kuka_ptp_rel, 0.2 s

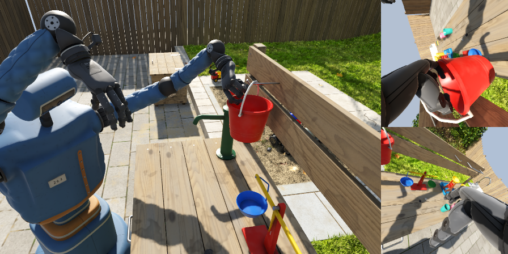R joints 156 -4 -77 44 -89 108 -131, 535 13 1267, 0 0 -100, 100 0 0, 96, tips 17 -13 122, 29 106 123, 6 107 125, -18 107 121. L joints 132 51 -68 51 99 -79 -96, 709 469 1186, 80 26 -54, -22 97 14, 24, tips 17 -18 107, 26 -74 109, 6 -44 75, -13 -40 66. Torso joints 171. Camera 1017 -300 1568, -49 68 -54, 81 59 0

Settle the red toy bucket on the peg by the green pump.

R: PTP_REL {A1 -0.36, A2 0.27, A3 -0.04, A4 0.63, A5 0.01, A6 -0.15, A7 0.33}
L: PTP_REL {A1 1.70, A2 2.64, A3 0.86, A4 6.48, A5 -0.70, A6 -2.58, A7 4.61}
L: GRIP(24.6)
SET_torso({t1 1.7})
